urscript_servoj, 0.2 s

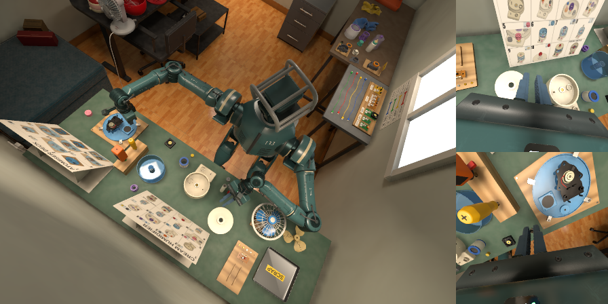R joints 88 94 -80 84 -90 97 7, 341 -604 187, 0 2 -100, -29 -96 -2, 8. L joints 83 36 -78 133 -130 83 70, 429 34 231, 63 -31 -71, -43 -90 1, 13. Torso joints 379. Base. Camera 680 -11 1273, -42 -7 -91, -52 83 18
servoj([1.5286, 1.6335, -1.4015, 1.4708, -1.5645, 1.7001, 0.1300]) # right
rq_move(236) # right
servoj([1.4562, 0.6250, -1.3610, 2.3152, -2.2695, 1.4563, 1.2204]) # left
rq_move(225) # left
set_torso([0.379])
set_base([0.000, 0.000, 0.0000])

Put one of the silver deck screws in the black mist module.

servoj([1.4958, 1.5769, -1.3987, 1.2437, -1.5946, 1.6583, 0.0617]) # right
rq_move(242) # right
servoj([1.4562, 0.6246, -1.3612, 2.3142, -2.2693, 1.4562, 1.2201]) # left
set_base([0.000, 0.000, -0.0001])
